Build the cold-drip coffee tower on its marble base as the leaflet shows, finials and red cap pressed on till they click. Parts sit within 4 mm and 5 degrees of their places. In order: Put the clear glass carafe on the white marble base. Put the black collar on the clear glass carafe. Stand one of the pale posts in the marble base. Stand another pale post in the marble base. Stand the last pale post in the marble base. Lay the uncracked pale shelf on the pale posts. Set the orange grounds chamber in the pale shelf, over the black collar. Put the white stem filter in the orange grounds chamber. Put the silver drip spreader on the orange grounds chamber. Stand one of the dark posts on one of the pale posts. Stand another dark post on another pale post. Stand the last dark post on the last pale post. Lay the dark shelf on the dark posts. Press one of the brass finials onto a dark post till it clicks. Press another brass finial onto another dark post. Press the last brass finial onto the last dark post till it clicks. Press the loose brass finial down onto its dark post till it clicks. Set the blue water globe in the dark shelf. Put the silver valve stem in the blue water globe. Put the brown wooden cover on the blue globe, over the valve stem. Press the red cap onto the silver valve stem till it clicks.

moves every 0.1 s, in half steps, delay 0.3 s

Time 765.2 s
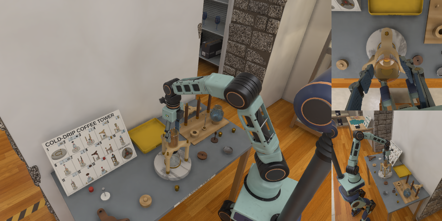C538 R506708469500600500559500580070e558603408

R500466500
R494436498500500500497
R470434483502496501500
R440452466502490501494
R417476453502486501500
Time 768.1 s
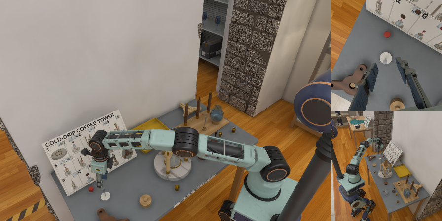C538 R421738421486599502512500599049e515652400

R498544496
R500526500
hold
hold
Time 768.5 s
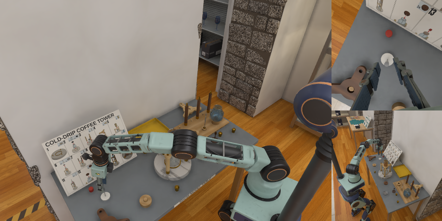C538 R420745420485599501512500599035e514655399

R500500500500500500465
hold
hold
hold
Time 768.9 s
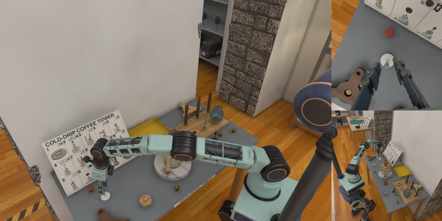C538 R420748420485599501512500599035e513656399

hold
hold
hold
hold
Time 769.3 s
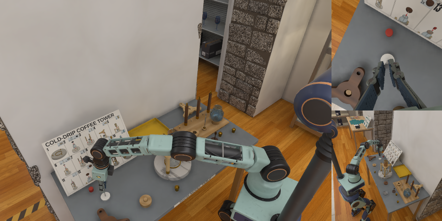C538 R420748420485599501512500599012e513657400

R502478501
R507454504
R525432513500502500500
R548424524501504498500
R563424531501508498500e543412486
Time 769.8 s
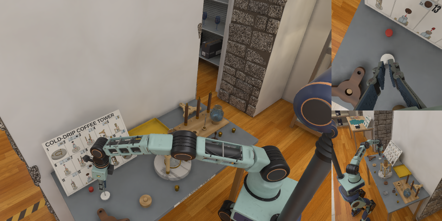C538 R420745420485599501512501599012e513656399

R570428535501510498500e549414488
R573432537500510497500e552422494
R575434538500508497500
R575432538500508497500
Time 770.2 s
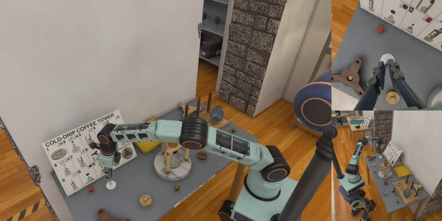C538 R431729425484599503517500599012e521639398

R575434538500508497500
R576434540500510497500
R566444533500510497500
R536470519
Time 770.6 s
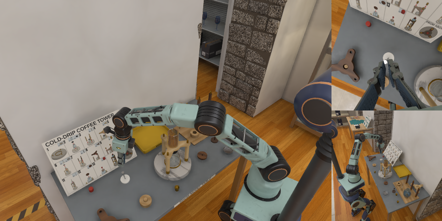C538 R447715434485599504523500597004e533622397

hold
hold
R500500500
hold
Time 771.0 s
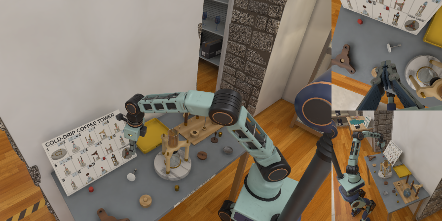C538 R458705439485599504528500596000e544612398

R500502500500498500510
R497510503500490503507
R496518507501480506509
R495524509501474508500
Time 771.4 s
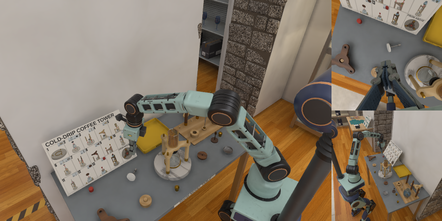C538 R458706439486599504528500596000e543612398

R495528509501468511506
R497530510501466511500
R497530513501466511503
R495530512500466510500
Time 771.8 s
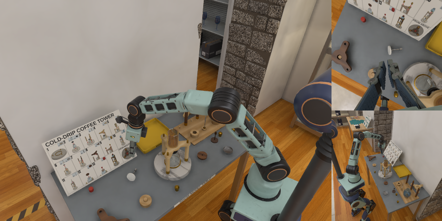C538 R457710441481598502512500599009e544612401

R494530511498466512504
R495532509497466510500
R497532510497466510503
R495530512497466510500
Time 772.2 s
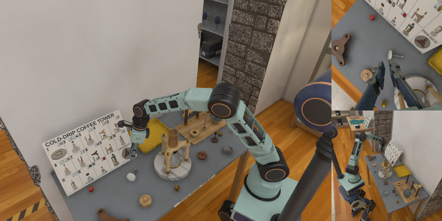C538 R456716443473596496486500599015e545612407

R495528512495466512504
R495530509494466511500
R497532510494466511503
R495530512494466511500
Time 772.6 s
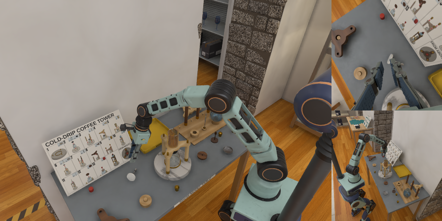C538 R455723446468594487461500592022e544614416

R495530512494466508504e484534544
R497530510494466508500e483538543
R497530510492466509503e485542547
R497530510491466508500
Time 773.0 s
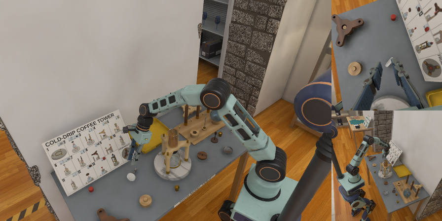C538 R454730448466591474439500579028e542619427

R497532510492466506503
R495532509492466506500
R497530510491466505503
R497528510491468505500
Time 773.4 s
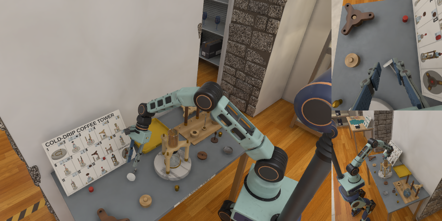C538 R453737450470587461420500560035e538628437

R497528510491470505500
R498522509492478504500
R499514504496486502500
R500506500499492502500
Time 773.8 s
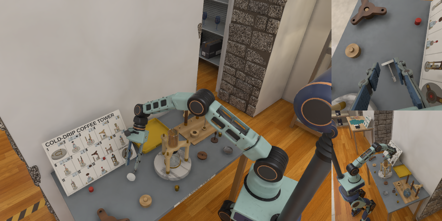C538 R452743452479583449408500538039e534642446

R500502500499498502503
R500502500500500500503
hold
hold
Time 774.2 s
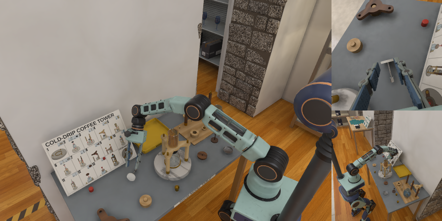C538 R452746453483581444404500529039e531651450

hold
R500520500500500500487
R501542498
R501556498
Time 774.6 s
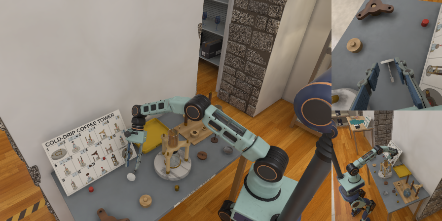C538 R452746453483581444404500529042e531652450

R500556500500502500500
R500552500
R500544500
R500526500
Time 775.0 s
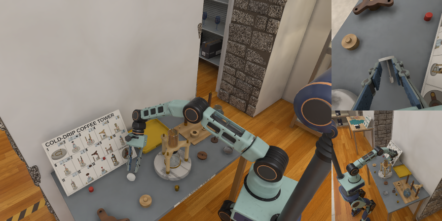C538 R452755453483581444404500529029e530656451

hold
hold
R500500500502500501471
R500500500
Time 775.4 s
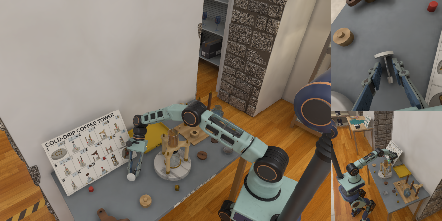C538 R452763453483581444404500530029e529662452

R500498500500500500500
hold
hold
hold
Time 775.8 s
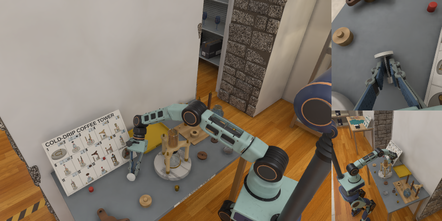C538 R452762453482581445404499530010e529661452

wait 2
R500488500507500498500
R502474501515498494500
R500458500525496492500
R501454498530494491500
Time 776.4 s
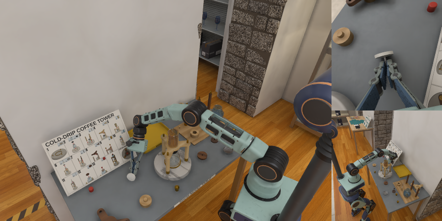C538 R452762453483582445404500530004e529661452

R500454497535494490500
R499458494537494489500e487442422
R499468492537494489500e485454420
R499476492536494491500e486466423
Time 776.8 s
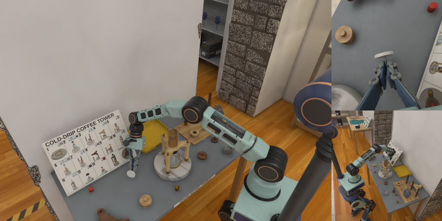C538 R453754453488591461404499527004e528650444

R499484492536494491500
R499490492536494491500
R499496492536494491500
R499500492538494492500
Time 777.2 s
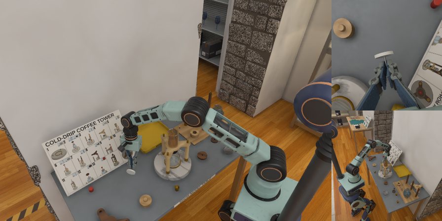C538 R452747452496599487403499523004e525639427

R499500489538496492500
R497502487538496492500
R497504487538494492500
R497508487536494494500
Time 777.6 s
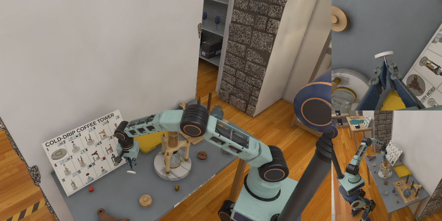C538 R452746450502599514402500519004e523637412

R499510486538494495500
R499510486538494495500
R497510485538494495500
R497512485538494495500
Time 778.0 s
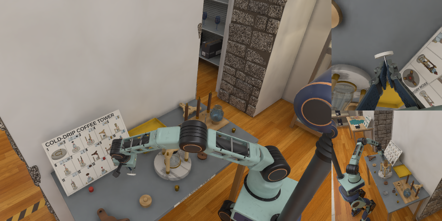C538 R452747447506591540401500515004e520640395

R498514483538494495500
R498512483539494496500
R497510485538496498500
R496512483537496497500e506580440
